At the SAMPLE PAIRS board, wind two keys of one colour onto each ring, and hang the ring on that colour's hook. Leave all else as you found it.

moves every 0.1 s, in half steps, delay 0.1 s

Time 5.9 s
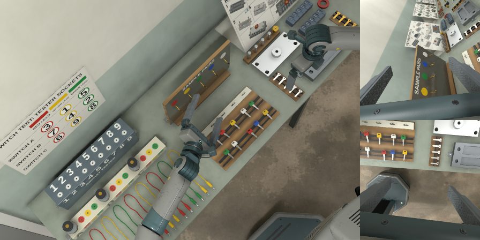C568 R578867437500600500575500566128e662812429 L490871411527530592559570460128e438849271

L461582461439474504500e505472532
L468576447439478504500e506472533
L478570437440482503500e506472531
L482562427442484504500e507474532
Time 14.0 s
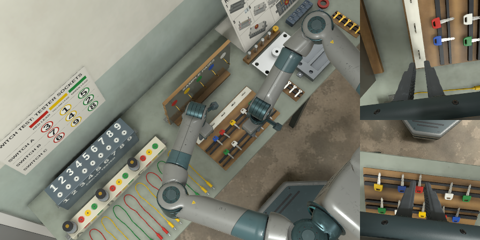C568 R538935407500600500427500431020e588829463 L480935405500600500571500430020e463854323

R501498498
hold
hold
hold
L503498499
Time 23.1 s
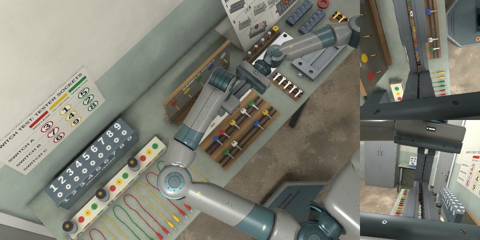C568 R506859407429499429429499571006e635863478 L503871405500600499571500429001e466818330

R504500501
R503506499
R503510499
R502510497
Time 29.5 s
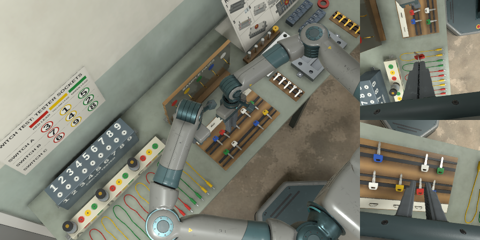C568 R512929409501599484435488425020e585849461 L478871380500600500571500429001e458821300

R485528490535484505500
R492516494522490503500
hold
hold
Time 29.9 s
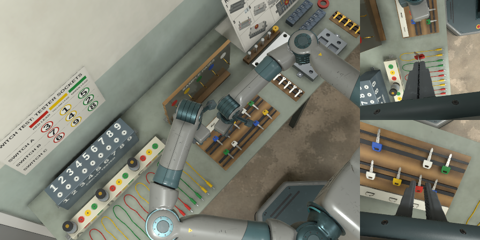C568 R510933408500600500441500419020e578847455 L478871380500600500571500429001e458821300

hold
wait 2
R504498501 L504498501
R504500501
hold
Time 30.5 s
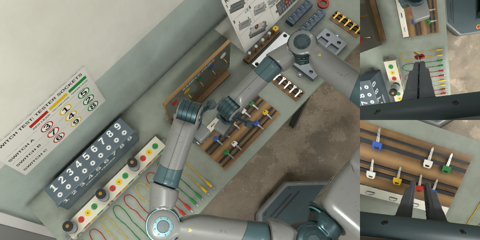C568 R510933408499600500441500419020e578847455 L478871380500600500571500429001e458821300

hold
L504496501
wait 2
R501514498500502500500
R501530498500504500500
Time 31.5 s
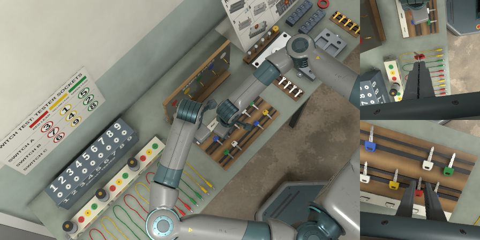C568 R509941407500600500439500421020e577851454 L478870380500600500571500429001e458821300

R503522499
hold
hold
hold
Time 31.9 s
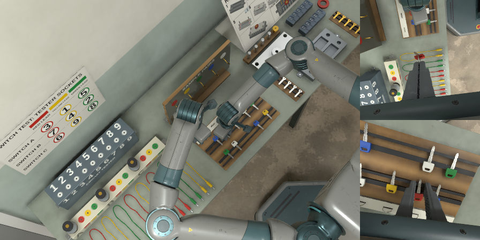C568 R509945407500600500439500421020e577854453 L479870380500600500571500429001e458821300

R503502499500500500480
hold
hold
hold
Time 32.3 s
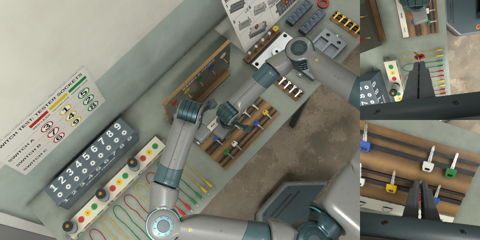C568 R509945407500600500439500421006e577854453 L478870380500600500571500429001e458821300

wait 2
R504484501
R504462501498502499500 L504498501
R505426503494506501500 L512498508
R509400504486510500500 L522498517
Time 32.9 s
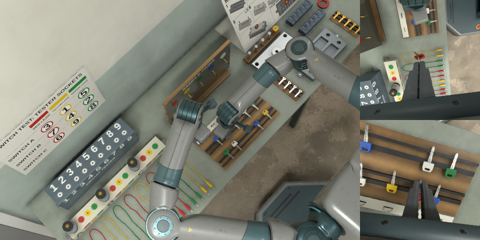C568 R509943407500600500439500421006e577853454 L478871380500600500571500429001e458821300

R520386509470522499500 L536498532
R530384516452534496500 L548498547
R536392522438546494500 L560498560
R536400525431550494500 L569498569e519486583
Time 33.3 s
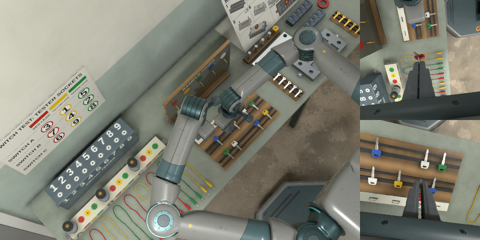C568 R511927408499599487431490428006e584847461 L483871384500600500571500429001e459821305

R536408525431550494500 L574498572
R533412522431550494500 L573496571
R529412522431550494500 L568498563
R526410522431550494500 L561498556
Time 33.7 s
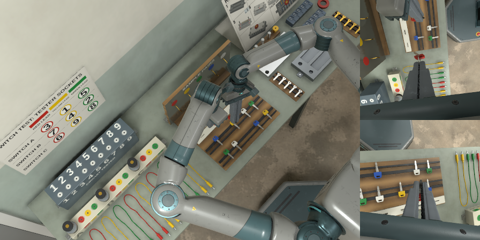C568 R517911412493588452414470458006e603851471 L494870396500600499571500429001e462818319

R520406521431552494500 L547498544
R516402518431552494500 L535498531
R510396514431552494500 L520498516
R503390509431552494500
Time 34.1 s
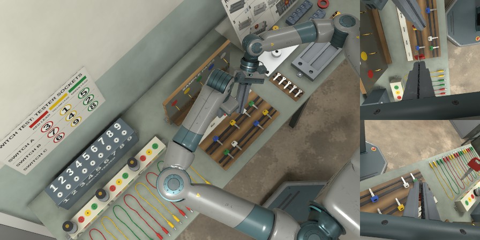C568 R521896416477564427407464498006e620857476 L502870404500600499571500429001e466817329

R492382504431554494500
R482374498432554493500
R472368491432554493500
R465368484434554494500
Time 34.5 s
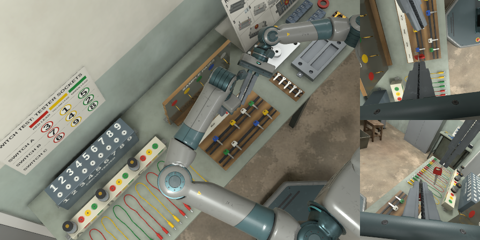C568 R520878417455536418411474538006e635862478 L504870405500600500571500429001e467817330

R458384476437548496500
R453408466445538499500
R454446461461524505500
R459476460477512506500
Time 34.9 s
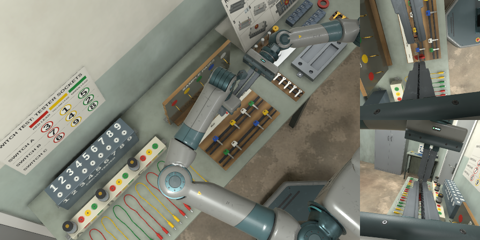C568 R513857414432507427427497568006e641866478 L504870405500600500571500429001e467818330

R475496473488506507500
hold
R497500493
R501498496500500500500
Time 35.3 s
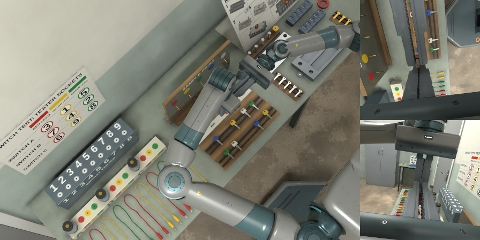C568 R508856410429500429429500571006e638870476 L503871405500600500571500429001e467818330

L501498498
hold
R501498498
R501498498
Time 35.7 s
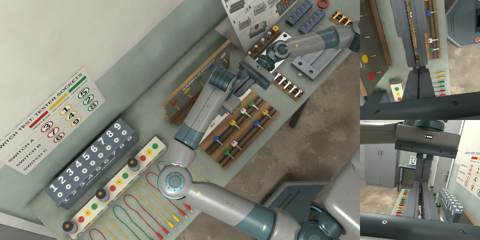C568 R508856410429500429429500571006e638869476 L503870405500600500571500429001e467818330

L499498497
hold
L498500496
hold
hold
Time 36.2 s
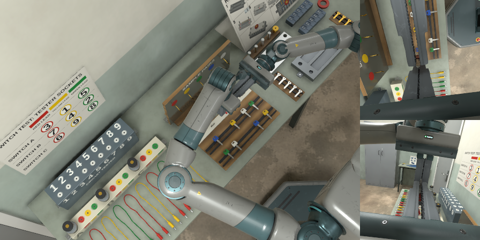C568 R508856410429500429429500571006e638869476 L503871405500600500571500429001e466818330

L502498497
hold
R499500494
R492502490
R488506485
R487508484
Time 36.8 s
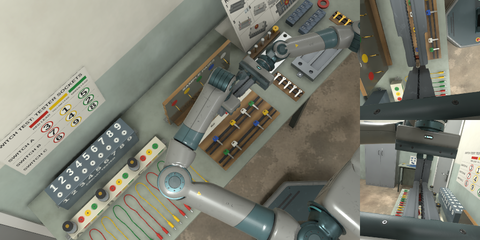C568 R508856410429500429429500571006e638869476 L503871405500600500571500429001e466818330

R492510487
R496514492
R501516496
R502516497
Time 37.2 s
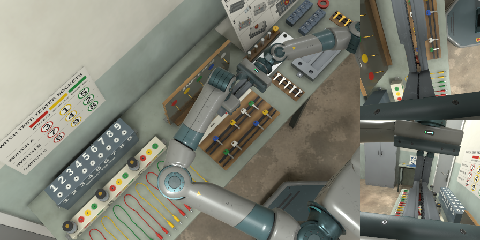C568 R506858408429500429429500571006e636870476 L503871405500600500571500429001e466818330

R501514498
R501514498
hold
hold
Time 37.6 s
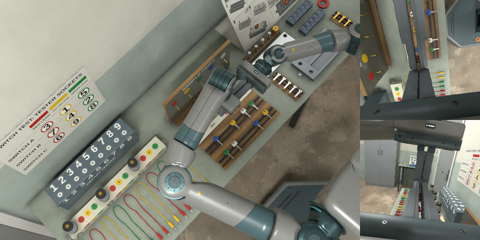C568 R506860408429500429429500571006e636872475 L503871405500600500571500429001e466818330

hold
hold
hold
R501500496 L499496497501500498500
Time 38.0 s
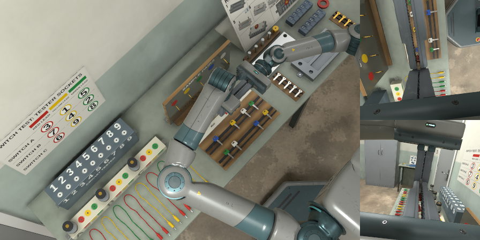C568 R506861408429499429429500571006e636873475 L503871405500600500571500429001e466818330

R501498496 L499498497507500493500
L501500498515500486500
R501498496 L501502498527500475500
L501504498536500464500
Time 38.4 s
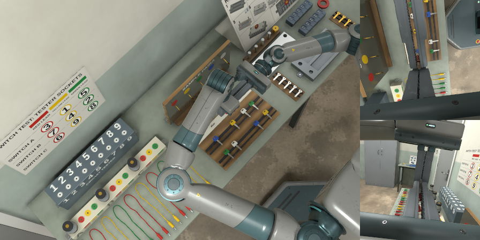C568 R506861408429499429429500571006e636873475 L503871405503600502571499429001e465819328

R499496497 L502506497548500455500e459584385
L503506499552498448500
L503506499557498445500
L504506501558500443500
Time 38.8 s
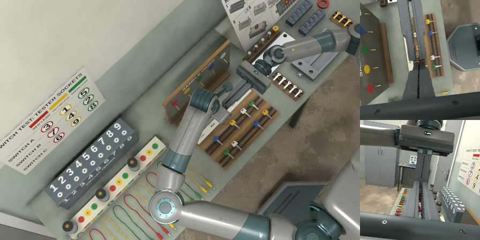C568 R506860408429500429429500571006e635872475 L503872405525594525570500429001e459831311

L506506502558500443500
L508506503557500445500e509624390
L508504506557500445500e519624404
L508504506557498445500e530628421
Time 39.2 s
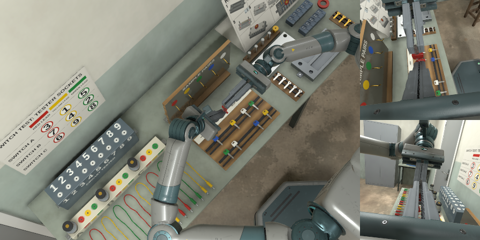C568 R506860408429500429429500571006e635872475 L504873406552568551570499429001e457851291

L508502506557498445500e540638438
R503498499 L507502507558498443500e551648457
L509500508558500443500
L509500508558500443500
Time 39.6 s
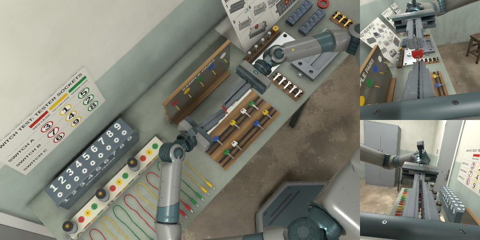C568 R506860408429500429429500571006e636872475 L505874407568531567570500429001e462872279

L510498510558500443500e599684521
L510496507557498445500e627698548
L510496507553498447500e647692568
L508496503549498453500e653670580
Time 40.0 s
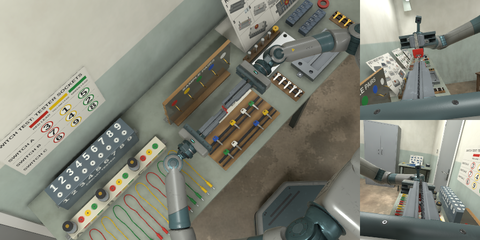C568 R506860408429500429429500571006e636872475 L506874408570486570570500429001e476900280

L508496503539500461500e636628581
L506496502529500471500e609592571
L506496502517500482500
hold
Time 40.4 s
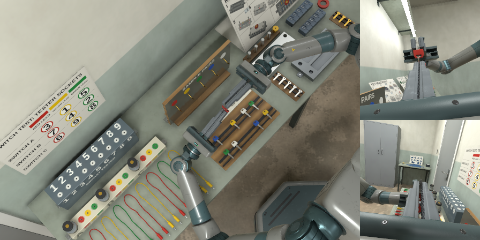C568 R506860408429500429429500571006e636872475 L507874409563455563571500430001e499923291

L504498498
hold
hold
hold
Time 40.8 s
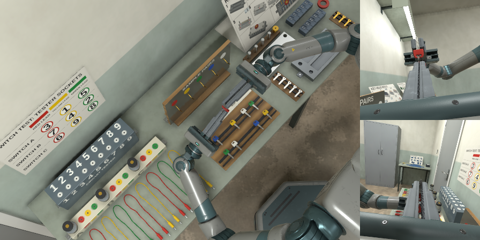C568 R506860408429500429429500571006e635872475 L507874409561450562571499430001e503927293

hold
hold
L503496499
hold
